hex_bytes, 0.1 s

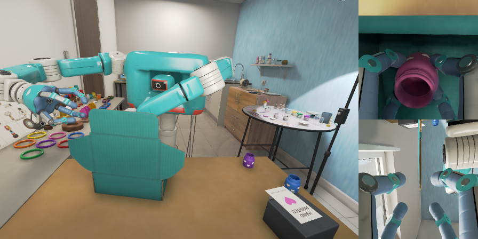R -269 136 426, 97 25 -8, 23 -71 67, 44, tips 0 -28 122, 29 0 123, 0 29 123, -29 0 123. L -189 392 489, -18 98 -9, -63 -5 77, 41, tips 0 27 123, 28 0 123, 0 -27 123, -27 0 123. Base. Camera 425, 2 32 95, 100 -6 0

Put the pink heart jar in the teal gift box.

800800800800800800A56800800800800800800800800800800800800800800800800800800C9980084080D86680081A7F379981A79A80081A800800800
